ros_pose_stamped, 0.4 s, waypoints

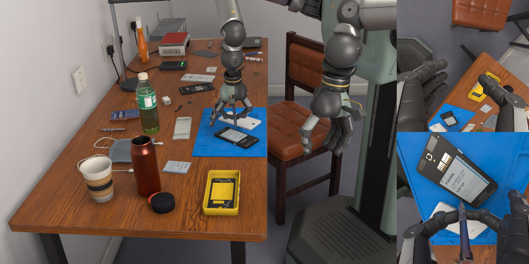R 436 -204 58, -4 -7 -100, 88 -47 0, 5, tips 0 -13 129, 23 81 144, 0 10 131, -23 81 144. L 472 292 216, 18 0 -98, 98 -1 18, 52, tips 0 36 145, 23 -34 146, 0 -34 146, -23 -34 146. Base. Camera 1056 971 770, -33 -80 -49, -90 42 -8
right_pose: {position: {x: 0.4356, y: -0.2036, z: 0.0578}, orientation: {x: 0.857, y: 0.514, z: -0.035, w: 0.021}}
right_gripper: {position: 0.0051}
right_thumb: {thumb_x: 0.0000, thumb_y: -0.0130, thumb_z: 0.1289}
right_index: {index_x: 0.0230, index_y: 0.0810, index_z: 0.1443}
right_middle: {middle_x: 0.0000, middle_y: 0.0098, middle_z: 0.1307}
right_ring: {ring_x: -0.0230, ring_y: 0.0810, ring_z: 0.1443}
left_pose: {position: {x: 0.4718, y: 0.2916, z: 0.2162}, orientation: {x: 0.709, y: 0.699, z: 0.067, w: 0.063}}
left_gripper: {position: 0.0525}
left_thumb: {thumb_x: 0.0000, thumb_y: 0.0359, thumb_z: 0.1452}
left_index: {index_x: 0.0230, index_y: -0.0342, index_z: 0.1464}
left_middle: {middle_x: 0.0000, middle_y: -0.0343, middle_z: 0.1465}
left_ring: {ring_x: -0.0230, ring_y: -0.0345, ring_z: 0.1462}
base: {forward: 0.0000, left: 0.0000, turn_left: 0.000}

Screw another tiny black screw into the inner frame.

right_pose: {position: {x: 0.4322, y: -0.2065, z: 0.0561}, orientation: {x: 0.993, y: 0.112, z: -0.042, w: 0.005}}
right_gripper: {position: 0.0000}
right_thumb: {thumb_x: 0.0000, thumb_y: 0.0088, thumb_z: 0.1122}
right_index: {index_x: 0.0230, index_y: 0.0815, index_z: 0.1439}
right_middle: {middle_x: 0.0000, middle_y: -0.0236, middle_z: 0.0983}
right_ring: {ring_x: -0.0230, ring_y: 0.0815, ring_z: 0.1439}
left_pose: {position: {x: 0.4721, y: 0.2915, z: 0.2161}, orientation: {x: 0.709, y: 0.699, z: 0.067, w: 0.063}}
left_gripper: {position: 0.0523}
left_thumb: {thumb_x: 0.0000, thumb_y: 0.0360, thumb_z: 0.1451}
left_index: {index_x: 0.0230, index_y: -0.0343, index_z: 0.1463}
left_middle: {middle_x: 0.0000, middle_y: -0.0340, middle_z: 0.1466}
left_ring: {ring_x: -0.0230, ring_y: -0.0343, ring_z: 0.1467}
base: {forward: 0.0001, left: 0.0000, turn_left: 0.000}
